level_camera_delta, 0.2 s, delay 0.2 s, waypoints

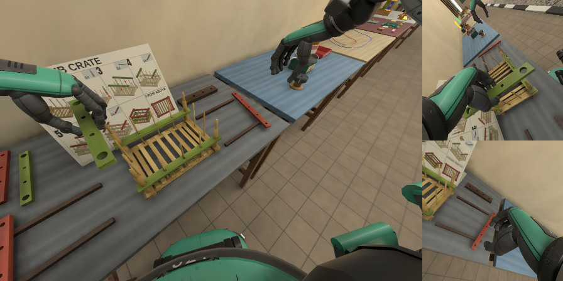R 222 199 419, 0 100 0, -55 0 84, 40, tips 14 19 124, 21 74 125, 4 74 125, -12 75 122, -28 77 109. L -245 214 200, 3 100 3, -80 4 -60, 20, tips 15 -30 124, 22 -66 125, 4 -65 125, -12 -64 122, -27 -62 109. Base. Head -14 44. Camera 465, 2 78 62, 100 -3 0

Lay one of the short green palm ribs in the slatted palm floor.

R501501499501500500501t500500500i500500500m500500500r500500500l500500500 L501500500500500500486t500474490i499516495m501508497r500504499 B506519460 E501497
